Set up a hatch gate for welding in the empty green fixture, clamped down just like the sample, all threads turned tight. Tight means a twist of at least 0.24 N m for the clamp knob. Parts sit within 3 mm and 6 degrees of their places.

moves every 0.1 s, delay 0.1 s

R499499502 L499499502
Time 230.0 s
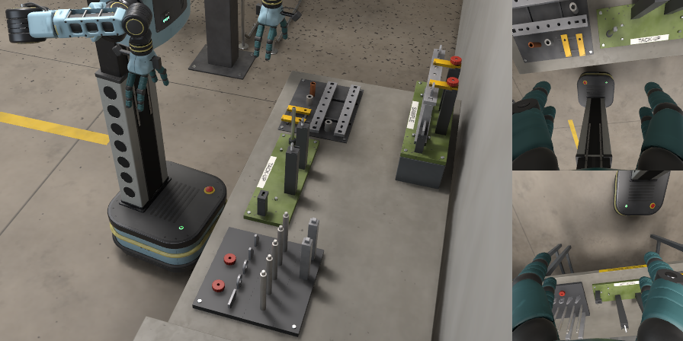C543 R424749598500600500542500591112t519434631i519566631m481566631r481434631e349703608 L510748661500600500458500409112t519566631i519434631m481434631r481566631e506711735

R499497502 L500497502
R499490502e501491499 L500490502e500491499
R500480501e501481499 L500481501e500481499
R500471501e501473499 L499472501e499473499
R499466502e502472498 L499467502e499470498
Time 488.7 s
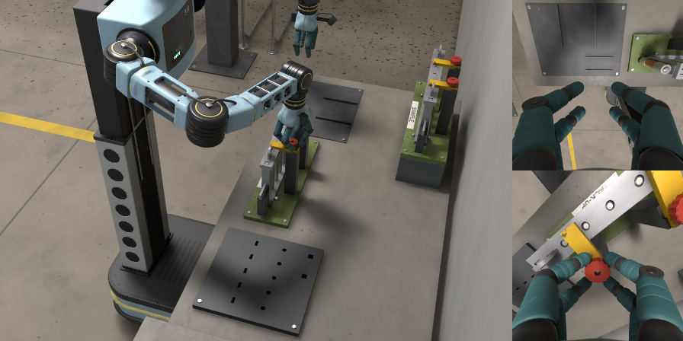C543 R525781584500600500581500559014t519485631i519515631m481514630r481486630e470720529 L538764679500600500470500405033t519524631i519475631m481476631r481524631e492712740

Rt500509496i500485493m500486494r500514494
Rt500507497i500485493m500489495r500513494
Ri500486494m500491496r500512495
Rt500505498i500487495m500492497r500511496
R498499499500506500500m500493497r500510496
R498499499500528500500i500488495
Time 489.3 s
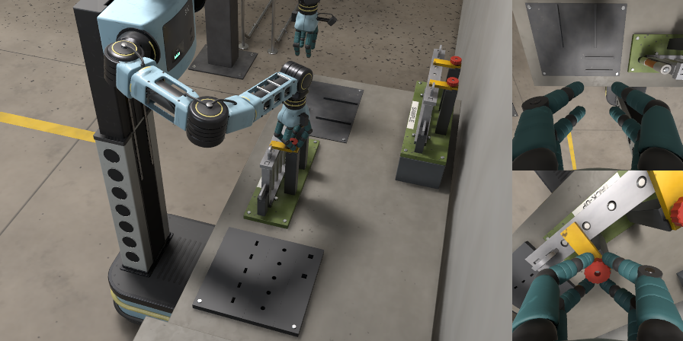C543 R525781584500600500581500559009t519488629i519513630m481510629r481488630e470720529 L538764679500600500470500405033t519524631i519475631m481476631r481524631e492712740

R499499499500551500500t499504499r500510496
R499499499500570500500i500489495r500509496
R498499499500578500500t500505498i500487494m500491496r500511495
R498499499500581500500t500507497i500486494m500490496r500512495
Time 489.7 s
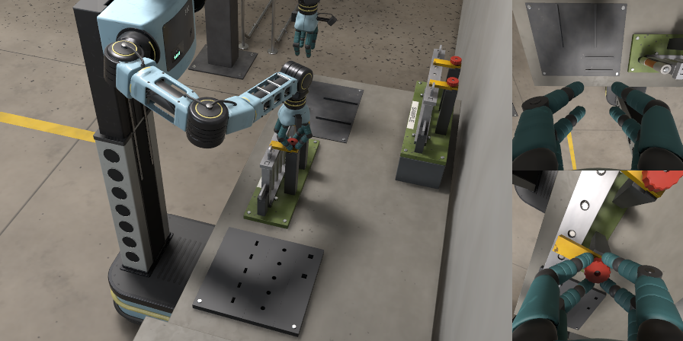C543 R525781584500600500600500501009t519488630i519513630m481510629r481488630e470722530 L538764679500600500470500405033t519524631i519475631m481476631r481524631e492712740

R499499499500582500500m500489495
R499499499500583499500
R499499500500583499500m500490495
R499499500500583499500m500491496
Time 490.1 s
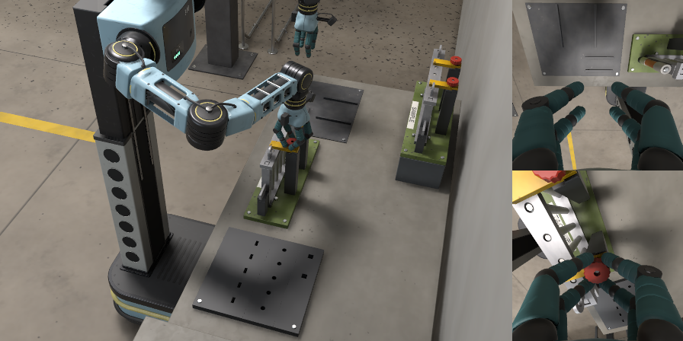C543 R525781584500600500563500423008t519488630i519512630m481510629r481488630e470724530 L538764679500600500470500405033t519524631i519475631m481476631r481524631e492712740

R499499500500583499500
R499499499500583500500
R499499499500583500500e499510503
R499499499500583500500
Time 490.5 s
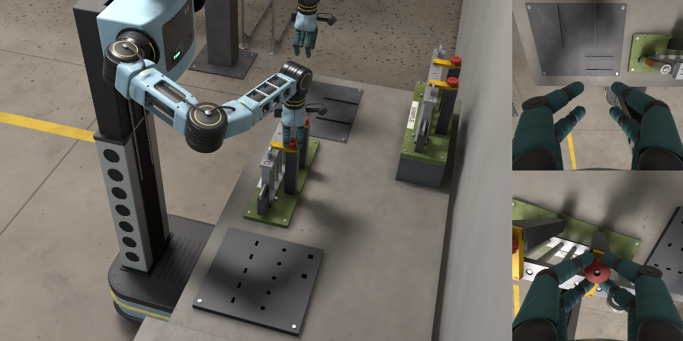C543 R525781584500600500479500402008t519488630i519512630m481510629r481488630e469726530 L538764679500600500470500405033t519524631i519475631m481476631r481524631e492712740

R499499499500583500500
R500499499500583499500
R500499499499583500500
R500499499499583500500
